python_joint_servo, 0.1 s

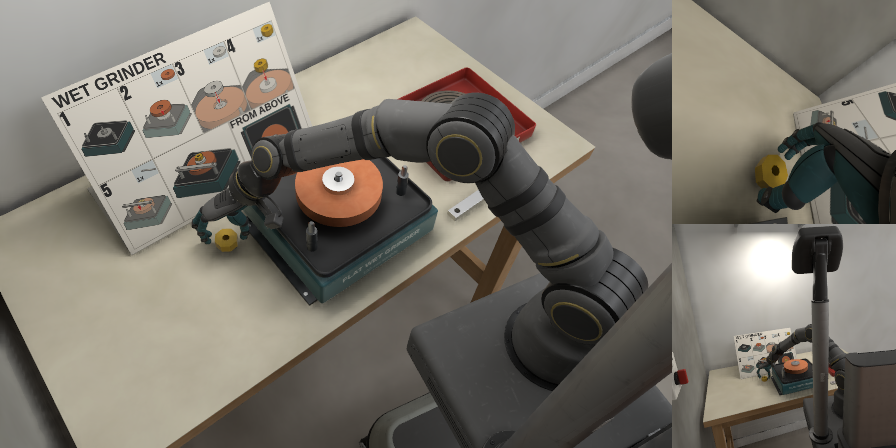R joints -26 48 15 79 23 25 -54, 478 389 31, 0 -1 -100, 37 93 -1, 50, tips 13 8 104, 20 71 106, 5 71 105. Torso joints 503. Base. Camera -126 464 881, 52 -25 -81, -42 -91 2
arm.servo_j([-0.454, 0.840, 0.259, 1.384, 0.401, 0.428, -0.943])
arm.gripper.move(0.050)
arm.move_thumb(0.013, 0.008, 0.104)
arm.move_index(0.020, 0.071, 0.106)
arm.move_middle(0.005, 0.071, 0.105)
torso.move(0.503)
base.move(0.000, 0.000, 0.000)

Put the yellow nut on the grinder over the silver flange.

arm.servo_j([-0.448, 0.859, 0.268, 1.386, 0.402, 0.409, -0.956])
arm.gripper.move(0.049)
arm.move_thumb(0.013, 0.010, 0.104)
arm.move_index(0.020, 0.070, 0.106)
arm.move_middle(0.005, 0.070, 0.105)
